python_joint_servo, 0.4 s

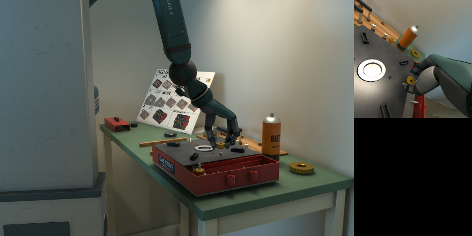R joints 84 34 133 -24 0, 121 -445 108, 0 0 -100, 11 -99 0, 20, tips 15 27 124, 22 62 126, 4 62 125. Torso joints 728. Base. Camera -884 -231 383, 98 -9 -19, -9 -100 -1
arm.servo_j([1.468, 0.586, 2.327, -0.416, -0.004])
arm.gripper.move(0.020)
arm.move_thumb(0.015, 0.027, 0.124)
arm.move_index(0.022, 0.062, 0.126)
arm.move_middle(0.004, 0.062, 0.125)
torso.move(0.728)
base.move(0.000, 0.000, 0.000)

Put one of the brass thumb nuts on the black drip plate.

arm.servo_j([1.470, 0.610, 2.323, -0.442, -0.005])
arm.gripper.move(0.005)
arm.move_thumb(0.017, 0.040, 0.121)
arm.move_index(0.021, 0.052, 0.123)
arm.move_middle(0.005, 0.058, 0.123)
